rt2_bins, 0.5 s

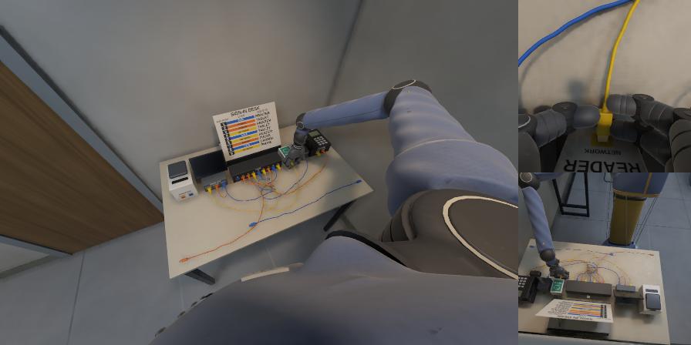R 747 -540 23, 1 3 -100, -4 100 3, 7, tips 0 -16 158, 15 11 158, -15 16 159. Base. Camera 126 -38 939, 56 -23 -79, -38 -92 0

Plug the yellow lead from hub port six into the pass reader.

0 138 129 129 128 128 128 255 128 128 128 128 128 128 128 128 128 128 128 128
